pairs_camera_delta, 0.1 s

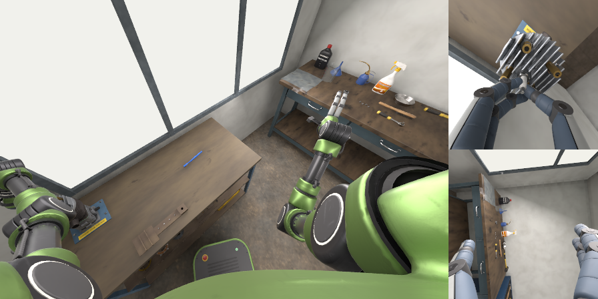R 488 -180 726, 46 -73 51, 0 -57 -82, 126, tips 0 -87 139, 12 86 140, -12 85 140. L -824 247 728, -10 51 86, -26 82 -51, 0, tips 0 6 144, 12 -9 146, -12 2 142. Base. Camera 1029, 0 -57 -82

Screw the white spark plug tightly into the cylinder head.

R: position x=+1 y=+0 z=+0 rotation rx=+0.1 ry=-0.1 rz=+0.1 grip=-1 thumb thumb_x=+0 thumb_y=+0 thumb_z=+0 index index_x=+0 index_y=+1 index_z=-1 middle middle_x=+0 middle_y=+0 middle_z=-1 | L: position x=+3 y=-5 z=+2 rotation rx=-4.6 ry=+20.7 rz=+27.0 grip=+1 thumb thumb_x=+0 thumb_y=-26 thumb_z=-16 index index_x=+0 index_y=+27 index_z=-15 middle middle_x=+0 middle_y=+11 middle_z=-7 | base forward=+0 left=+0 turn_left=+0.0
